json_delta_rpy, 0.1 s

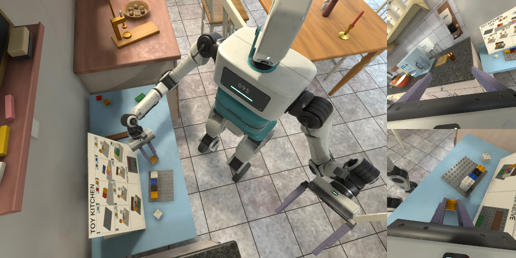R 496 -201 28, 9 56 -82, 99 -15 0, 30. L 397 406 406, 92 -13 -37, -30 -85 -43, 128. Base. Camera 626 170 1078, -35 -29 -89, -68 73 3

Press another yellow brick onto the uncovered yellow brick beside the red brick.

{"right": {"position": {"x": 4.3, "y": 4.3, "z": 15.6}, "rotation": {"roll": 0.1, "pitch": 0.0, "yaw": -2.5}, "grip": 0.00}}
